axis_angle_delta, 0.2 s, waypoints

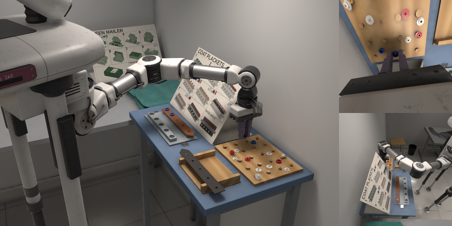R 747 -289 62, 0 -1 -100, -95 31 -1, 17. Camera -254 -898 741, 63 63 -46, 70 -71 -1

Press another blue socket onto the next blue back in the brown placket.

position: -4.5 2.6 1.6; rotation: 0.31 0.92 -0.23 0.2; gripper: 0.0
